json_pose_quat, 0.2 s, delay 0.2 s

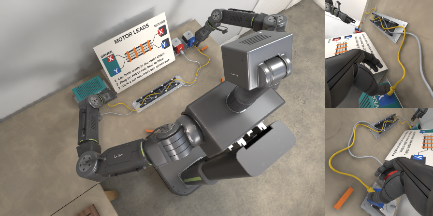R 502 -361 93, 16 -18 -97, -3 98 -19, 39, tips 12 14 105, 21 65 106, 5 66 106, -8 34 54, -18 32 48. L 490 275 84, 39 1 -92, 3 100 2, 39, tips 13 -14 104, 20 -66 105, 5 -65 105, -9 -34 52, -18 -33 48. Base. Camera 11 350 1133, 25 -25 -94, -58 -81 6
{"right": {"position": [0.502, -0.361, 0.093], "rotation": [0.080, -0.024, 0.992, -0.092], "gripper": 0.039, "thumb": [0.012, 0.014, 0.105], "index": [0.021, 0.065, 0.106], "middle": [0.005, 0.066, 0.106], "ring": [-0.008, 0.034, 0.054], "little": [-0.018, 0.032, 0.048]}, "left": {"position": [0.490, 0.275, 0.084], "rotation": [0.199, 0.018, 0.980, 0.009], "gripper": 0.039, "thumb": [0.013, -0.014, 0.104], "index": [0.020, -0.066, 0.105], "middle": [0.005, -0.065, 0.105], "ring": [-0.009, -0.034, 0.052], "little": [-0.018, -0.033, 0.048]}, "base": [0.000, 0.000, 0.000]}

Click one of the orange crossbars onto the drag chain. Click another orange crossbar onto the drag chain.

{"right": {"position": [0.500, -0.379, 0.127], "rotation": [0.078, 0.202, 0.974, -0.062], "gripper": 0.040, "index": [0.020, 0.065, 0.106], "ring": [-0.008, 0.033, 0.055], "little": [-0.018, 0.033, 0.049]}, "left": {"position": [0.400, 0.181, 0.086], "rotation": [0.148, -0.184, 0.972, 0.004], "gripper": 0.040, "index": [0.021, -0.066, 0.105], "middle": [0.006, -0.065, 0.105], "ring": [-0.009, -0.033, 0.054], "little": [-0.017, -0.033, 0.049]}}
